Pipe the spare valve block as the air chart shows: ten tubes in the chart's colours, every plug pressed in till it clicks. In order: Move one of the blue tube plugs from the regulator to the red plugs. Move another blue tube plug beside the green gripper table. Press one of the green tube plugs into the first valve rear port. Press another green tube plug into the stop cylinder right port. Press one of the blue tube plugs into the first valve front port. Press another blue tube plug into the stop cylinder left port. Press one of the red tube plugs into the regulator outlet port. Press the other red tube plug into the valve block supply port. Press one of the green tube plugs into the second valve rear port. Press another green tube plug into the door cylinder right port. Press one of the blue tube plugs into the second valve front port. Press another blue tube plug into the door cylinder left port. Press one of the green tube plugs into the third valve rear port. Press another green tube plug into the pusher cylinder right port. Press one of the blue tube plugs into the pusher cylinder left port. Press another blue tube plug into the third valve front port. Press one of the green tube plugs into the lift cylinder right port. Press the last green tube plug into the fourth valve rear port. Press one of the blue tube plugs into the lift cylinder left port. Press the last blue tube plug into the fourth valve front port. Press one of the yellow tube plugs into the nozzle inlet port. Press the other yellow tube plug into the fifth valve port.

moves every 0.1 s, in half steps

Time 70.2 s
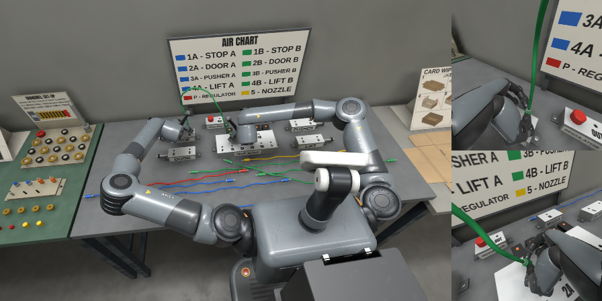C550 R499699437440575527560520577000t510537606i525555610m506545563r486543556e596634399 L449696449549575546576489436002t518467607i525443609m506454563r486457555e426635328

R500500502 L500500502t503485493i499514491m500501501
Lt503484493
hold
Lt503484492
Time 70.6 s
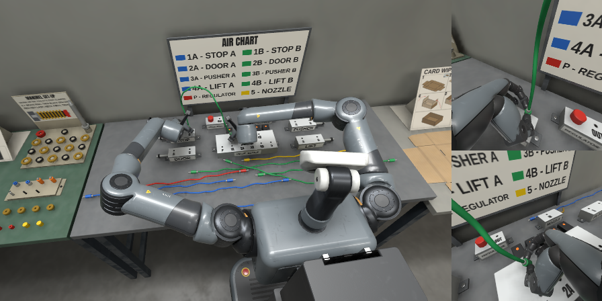C550 R499699437441576527560520577000t510537606i525555610m506545563r486543556e595634399 L449697449549575545576489436001t518467608i525443609m506455563r486457556e426635328

hold
hold
Rt513519489i499482486 L500496502t504482491i499516489
Rt512515492i499485489m500501499r500500499 L500492502t504480489i499518487
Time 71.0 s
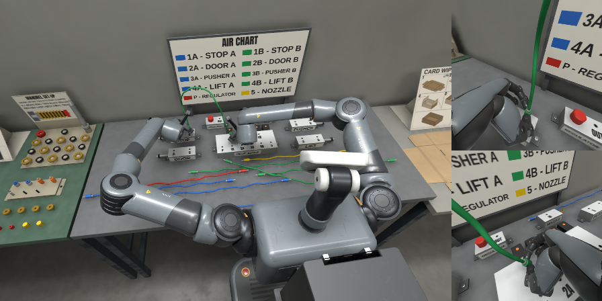C550 R499699437441576527561520577000t511537606i525555610m506545563r486543556e595634399 L449696449549575545576489436001t517467607i525443609m506455563r486457556e426635328

Rt512511495i499489492 L500490502t505478487i499520485
Rt510511495i499490493 L500490502t505477486i499521484
Rt509511495m500500501 Lt505480489i499518487m500499499
Lt504485492i499514490m500499498r500499499
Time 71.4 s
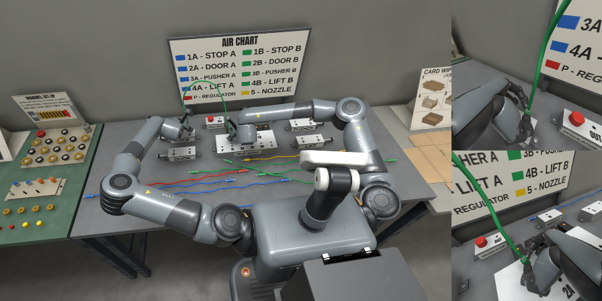C550 R499699437441576527561520577000t517535607i525557610m506546562r486543555e596634399 L449695449549575545576489436001t517467608i525443609m506455563r486457556e426635328

Lt503489495i499510494
Lr500500499
Rt504513493r500500501 Lm500500501r500501500
hold
